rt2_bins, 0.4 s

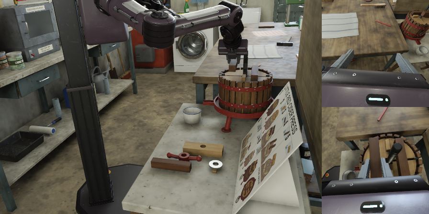R 553 -225 292, 33 58 -74, 87 -50 -1, 27. L 483 371 378, 63 -53 -58, -64 -77 0, 110. Base. Camera 26 -1342 624, 16 90 -40, 98 -21 -7

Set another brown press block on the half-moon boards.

0 138 137 120 128 128 128 219 128 128 128 128 128 128 0 128 128 128
